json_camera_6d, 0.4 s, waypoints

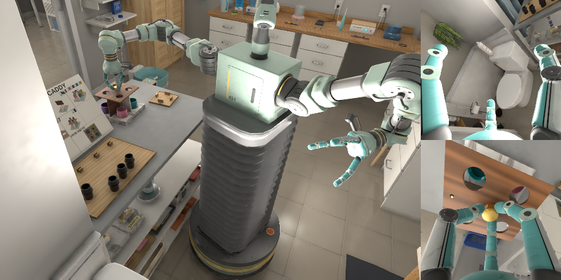R -476 -268 1477, -4 78 63, -51 52 -68, 21, tips 0 -20 146, 17 5 146, -14 10 146. L 354 52 881, -94 32 -14, -26 -37 89, 142, tips 0 82 147, 71 -41 147, -71 -41 147. Base. Camera 897, 5 -78 -63
{"right": {"position": [-0.476, -0.268, 1.477], "rotation": [0.856, 0.354, -0.376, -0.514, 0.522, -0.680], "gripper": 0.021, "thumb": [0.000, -0.020, 0.146], "index": [0.017, 0.005, 0.146], "middle": [-0.014, 0.010, 0.146]}, "left": {"position": [0.354, 0.052, 0.881], "rotation": [-0.239, -0.872, -0.427, -0.259, -0.367, 0.894], "gripper": 0.142, "thumb": [0.000, 0.082, 0.147], "index": [0.071, -0.041, 0.147], "middle": [-0.071, -0.041, 0.147]}, "base": [0.000, 0.000, 0.000]}

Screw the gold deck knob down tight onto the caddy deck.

{"right": {"position": [-0.475, -0.272, 1.473], "rotation": [0.853, 0.357, -0.380, -0.520, 0.520, -0.678], "gripper": 0.029, "thumb": [0.000, -0.024, 0.145], "index": [0.020, 0.008, 0.147], "middle": [-0.017, 0.012, 0.146]}, "left": {"position": [0.354, 0.052, 0.881], "rotation": [-0.238, -0.872, -0.427, -0.259, -0.367, 0.894], "gripper": 0.142, "thumb": [0.000, 0.082, 0.147], "index": [0.071, -0.041, 0.147], "middle": [-0.071, -0.041, 0.147]}, "base": [0.000, 0.000, 0.000]}
